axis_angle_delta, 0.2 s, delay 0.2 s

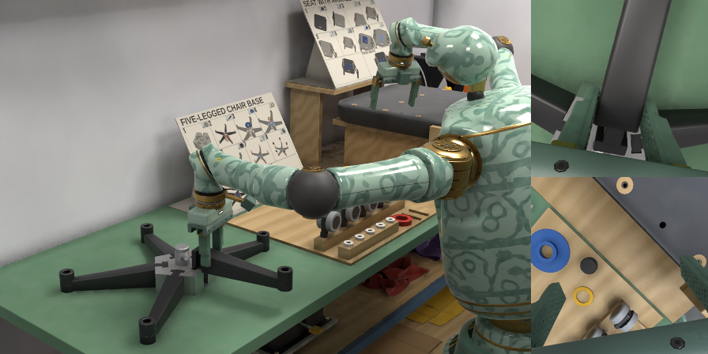R 477 -330 274, 18 -15 -97, -64 -77 0, 110. L 546 455 79, 0 0 -100, -10 99 0, 39. Base. Camera -337 1619 758, 51 -80 -32, -84 -54 0

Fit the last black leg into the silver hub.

right position: 0.0 0.0 0.0
left position: 0.1 0.0 -0.8; rotation: 0.01 1.00 0.02 0.2; gripper: 2.9
base: 0.0 0.0 0.0
